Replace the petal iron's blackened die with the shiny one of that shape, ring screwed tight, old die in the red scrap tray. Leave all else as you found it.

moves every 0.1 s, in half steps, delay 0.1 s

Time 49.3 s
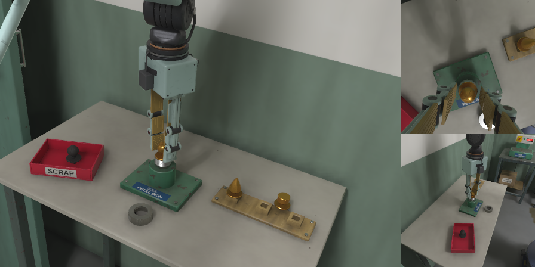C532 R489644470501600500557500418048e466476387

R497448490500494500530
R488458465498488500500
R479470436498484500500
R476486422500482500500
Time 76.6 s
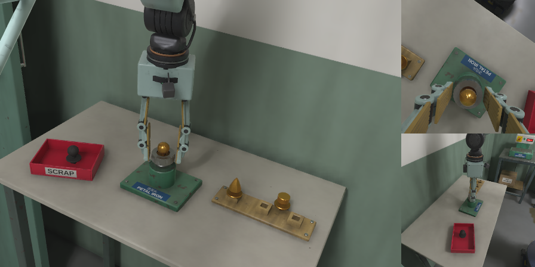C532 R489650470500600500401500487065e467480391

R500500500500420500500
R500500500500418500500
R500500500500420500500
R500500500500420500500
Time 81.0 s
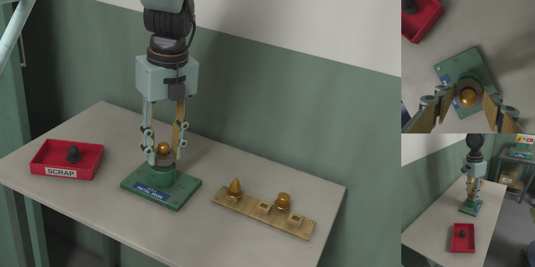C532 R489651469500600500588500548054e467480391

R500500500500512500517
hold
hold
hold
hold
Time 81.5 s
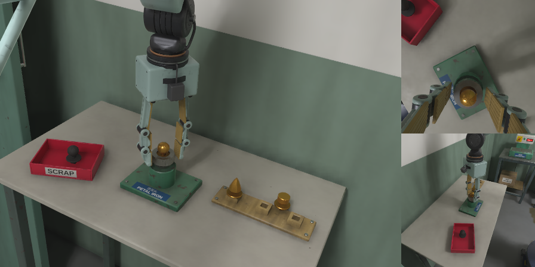C532 R489651469500600500589500545072e467480391

hold
R500490500
R500474500
R500450500500500500539
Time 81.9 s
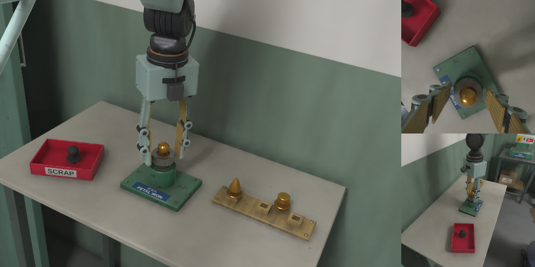C532 R489649469500600500590500544072e467479390

R500430500
R500420500
R500420500
R500432500
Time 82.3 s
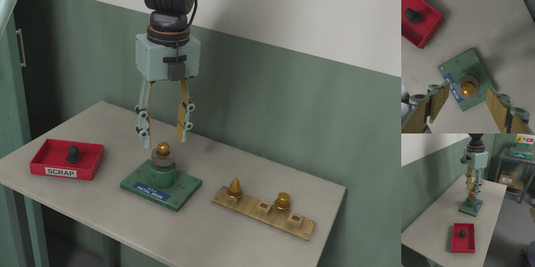C532 R489634470500600501590499544090e465471383

R500448500
R500470500
R500488500
hold
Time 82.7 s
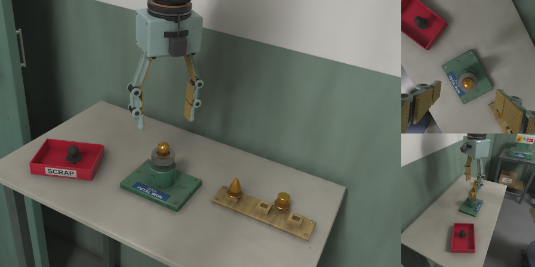C532 R489624469500600500590500544110e464467379

hold
hold
hold
hold
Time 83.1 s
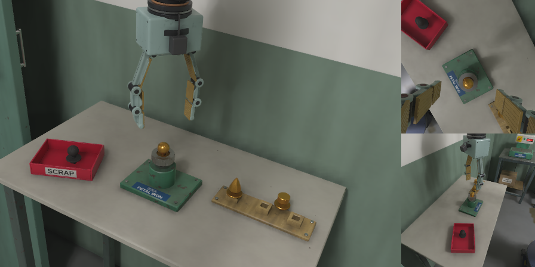C532 R489624469500600500590500544111e464467379

hold
hold
hold
hold
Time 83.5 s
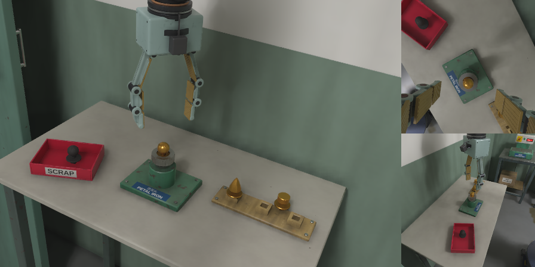C532 R489624469500600500590500544111e464468379

hold
hold
hold
hold
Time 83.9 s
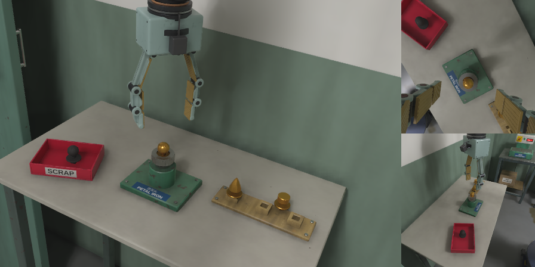C532 R489624469500600500590500544111e464468379

done
